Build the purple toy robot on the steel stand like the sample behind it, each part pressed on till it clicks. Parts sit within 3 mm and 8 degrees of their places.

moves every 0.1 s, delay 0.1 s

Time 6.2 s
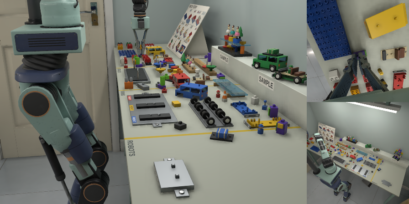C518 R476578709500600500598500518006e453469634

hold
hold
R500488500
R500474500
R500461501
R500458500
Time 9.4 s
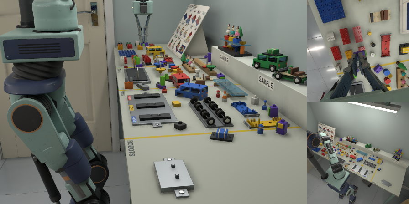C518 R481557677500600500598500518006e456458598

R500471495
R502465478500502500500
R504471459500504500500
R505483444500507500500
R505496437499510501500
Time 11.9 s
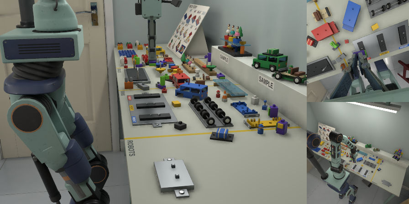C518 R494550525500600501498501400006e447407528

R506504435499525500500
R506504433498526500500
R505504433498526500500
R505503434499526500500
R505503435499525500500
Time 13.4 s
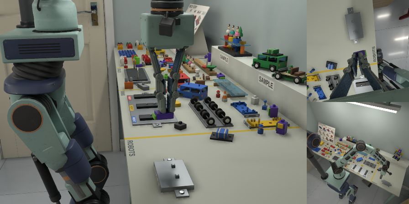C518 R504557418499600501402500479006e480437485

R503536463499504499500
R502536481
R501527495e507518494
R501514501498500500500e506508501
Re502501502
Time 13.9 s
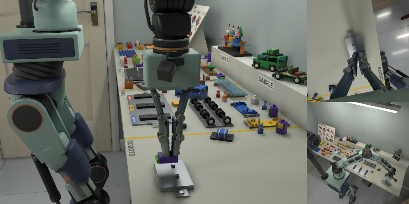C518 R505572401500600501401500486006e483455471

R501500501500500500500
hold
hold
R501500502
R502499504
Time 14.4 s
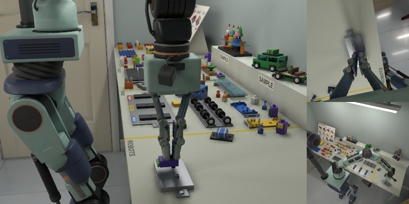C518 R505573401500600500401500487006e484455471

R504499505500499500500
R503502503
R501505501
R500506500
R500505500
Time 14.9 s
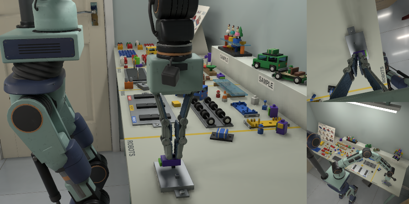C518 R506574403500600500401500486006e484455472

hold
hold
R500500500
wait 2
R500502500
R500505500
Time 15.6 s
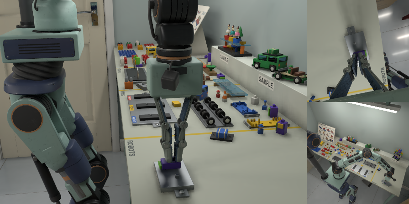C518 R506575403500600501401500486006e484456471

R500506500
R500508500
R500509500
R500509500
hold
hold
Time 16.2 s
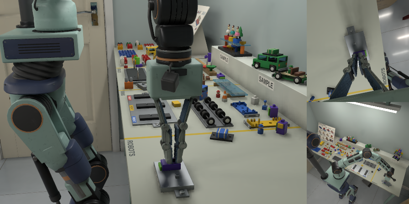C518 R506576403500600500401500486006e484457471

R500505500
R500501500500500500510
R500500500
hold
hold
R500498500
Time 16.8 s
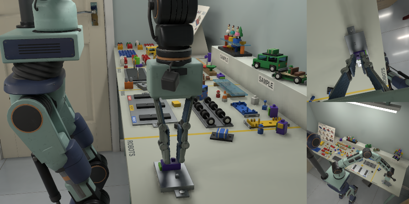C518 R506576403500600500401500486016e484456471

R500485501
R502470505
R507465521500498500500
R512468539500496500500
R517480554499493500500
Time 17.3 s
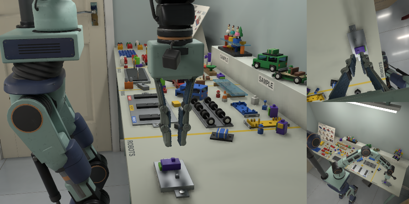C518 R507566407501600500401501485016e483448476

R519492561499491501500e505475544
R520499564500487501500e504480542
R520499562500485500500e500481538
R519499561499484500500
R520499563499482500500
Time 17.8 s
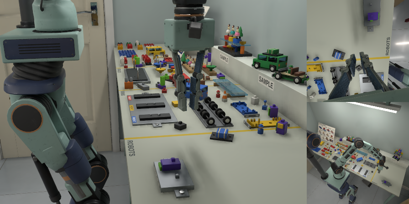C518 R517560439501600498406500465016e484434499

R520499563499482499500
R520499564499482499500
R520499563499482500500
R520500562500483499500
R520500563500483499500
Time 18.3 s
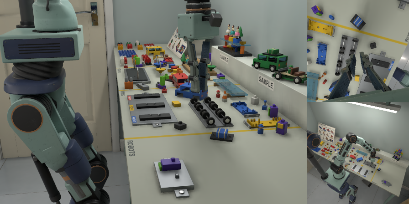C518 R528559474503600495423499436016e481426518

R520499562499483499500
R520499562499482499500
R520499564500482499500
R520499563500483498500
R520499563500482498500
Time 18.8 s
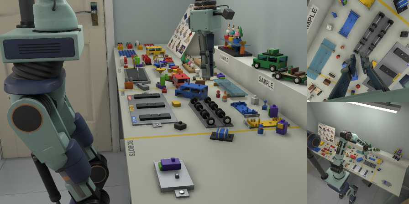C518 R538559509506600495449499414016e478425534

R520499562500482499500
R520499563500482499500e500508527
R520499564500483498500
R520499563500483498500
R520499563501483498500
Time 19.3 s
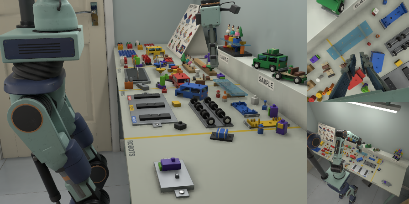C518 R548558544510599497480499402016e478428549

R520499564501483498500
R520499562500486498500
R519502562501489499500
R517513555501492499500
R515524548501494499500
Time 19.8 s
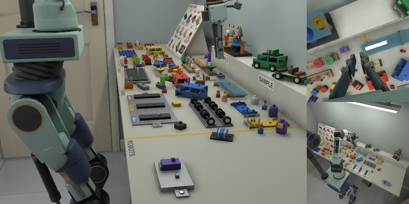C518 R559558578513599501508500400016e481438561

R509528528
R503525510501499499500
R501514500
hold
hold
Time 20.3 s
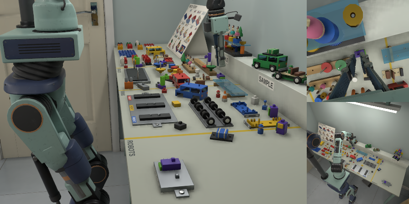C518 R563570592513599502514500401016e486450567

hold
R499511499
R498521499
R498522499
R499515499
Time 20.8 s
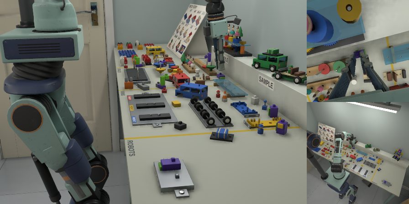C518 R562575592514599502514500401016e487452568

R500508500
hold
hold
R500503500500499500492
R500503500500499500492
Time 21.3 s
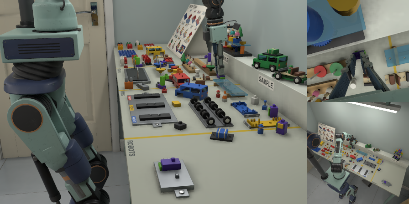C518 R562578591514599502514500401016e488454568

R500503500500500500492
hold
hold
hold
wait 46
R500487500
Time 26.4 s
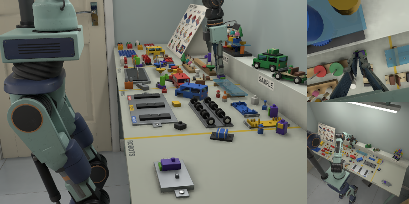C518 R562578592514599503515501401007e488454568

R500470499
R499454494
R495450484500501500500
R491462466500504500500e483466485
R485480450500506501500
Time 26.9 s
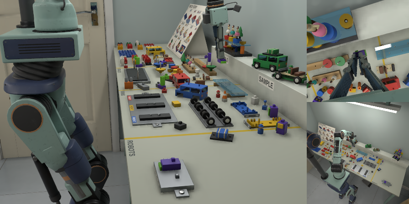C518 R561559586515599503513501401007e482442564

R483492441500508501500
R483498439499510500500
R482501439499513501500
R482501440500515501500
R483500438500516500500
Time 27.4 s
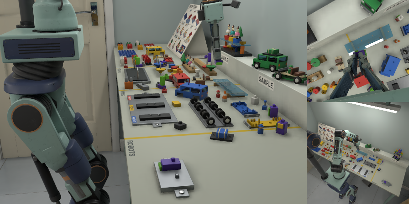C518 R552556554514599500494501400007e477429552

R483500438499517500500
R482500439499517501500
R482500439500516501500
R483500438500516500500
R482500438499517501500
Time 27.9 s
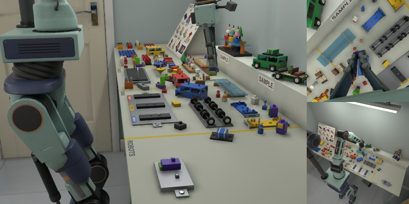C518 R542556520513599496463501407007e475423539

R482500440499517501500
R483500440499516500500
R482500437499517500500
R482500439500516500500e505503479
R482500440500516500500e506505478
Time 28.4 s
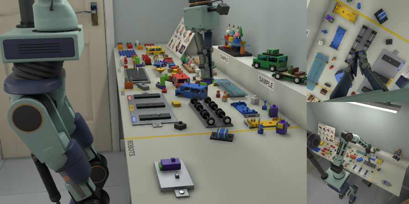C518 R533556486511599491436500423007e476422526

R482500438499517500500
R482500438499517501500
R483500441499516501500
R482500439499516500500
R482500440500516499500
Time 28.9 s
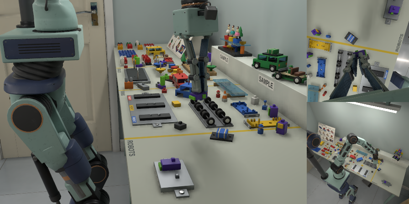C518 R524556452507599488415500447007e479425512

R482500438500517500500
R482500439499516500500
R482500439499515500500
R482500440499513500500
R482503438499510500500
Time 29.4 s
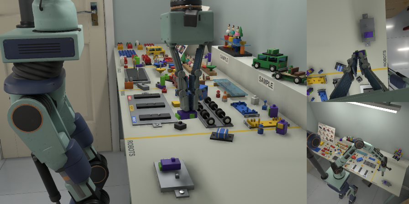C518 R514556419503599487403500474007e483434495

R484509441499508500500
R488524456499505499500
R492536471499503499500
R496536486e505526484
R499527496e506518493
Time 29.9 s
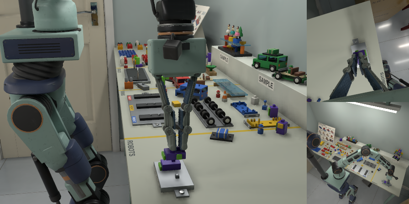C518 R507567394502599487401500486007e483449475

R501515501
hold
R500500501500500500500
hold
hold
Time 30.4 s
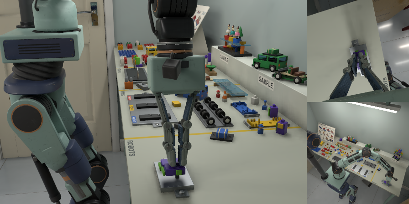C518 R508573394502599486401500486007e485454473

R500501500
hold
R500502501
R500504501
R500506501
R500504500
